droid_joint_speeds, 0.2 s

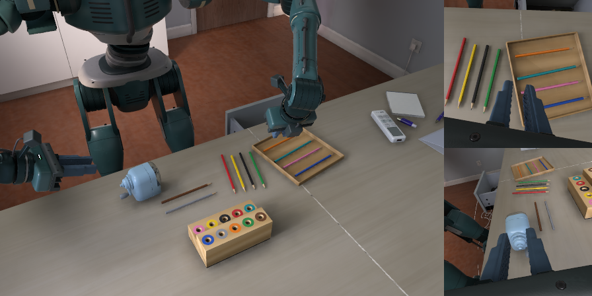R joints 52 60 -68 88 -40 69 -94, 427 -191 172, -15 90 -42, 99 16 -1, 22. L joints 93 34 -118 67 112 -96 19, 466 285 143, -49 10 -87, 18 98 1, 16. Torso joints 407. Base. Camera 1124 -171 762, -70 31 -65, 40 92 0

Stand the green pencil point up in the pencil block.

[0.00, 0.00, 0.00, 0.00, 0.00, 0.00, 0.00, 0.80, -0.18, -0.05, -0.14, 0.20, 0.00, 0.36, 0.19, 0.86, -0.001, 0.000, 0.000, 0.00]
